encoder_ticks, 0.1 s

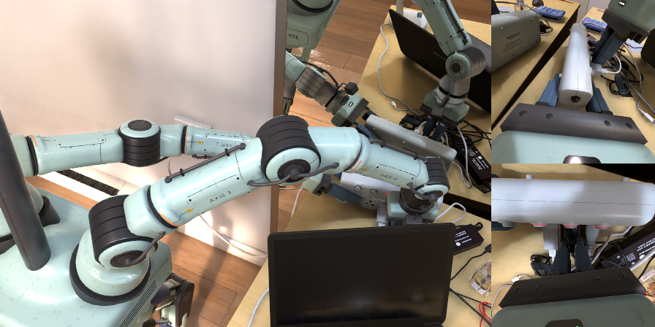R joints 44 37 -13 65 15 55 97, 305 -612 31, 16 6 -98, 36 -93 0, 15. L joints -28 109 80 35 112 -20 -45, 353 -493 37, 14 -93 -35, -99 -14 0, 46. Torso joints 271. Camera -372 -586 973, 56 30 -77, 44 -90 -2
2549,2465,1905,2790,2220,2678,3149,15,1728,3283,2958,2445,3328,1818,1531,46,271

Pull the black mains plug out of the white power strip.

2545,2433,1897,2859,2227,2638,3169,0,1729,3278,2933,2451,3313,1849,1577,36,271
